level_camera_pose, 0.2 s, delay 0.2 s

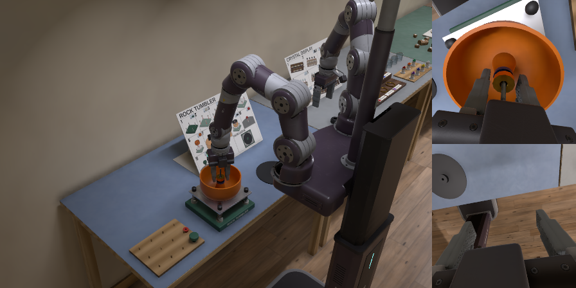R 460 913 1643, 0 100 -1, 70 0 72, 94. L 20 1060 1299, 1 100 0, -98 1 -20, 41. Base. Camera 1219, 0 57 82, 100 0 0
R615728661500600499570500572094 L505765575501600500402501480041 B500500500

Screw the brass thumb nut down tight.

L505765575501600499402501480024
